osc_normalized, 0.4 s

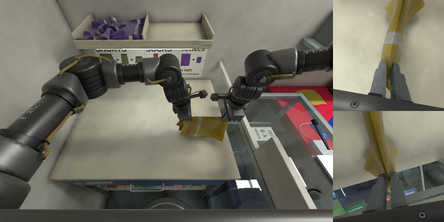R 498 -267 309, 13 0 -99, 99 -2 13, 8. L 500 -105 310, 12 -34 -93, -99 2 -14, 8. Base. Head 0 52. Camera 126 0 831, 62 0 -78, 0 -100 0

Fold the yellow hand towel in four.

[0.092, -0.007, -0.022, -0.012, -0.369, 0.003, 0.92, 0.092, -0.009, -0.016, 0.000, -0.359, -0.009, 0.92, 0.000, 0.000, 0.000, 0.000, 0.000]
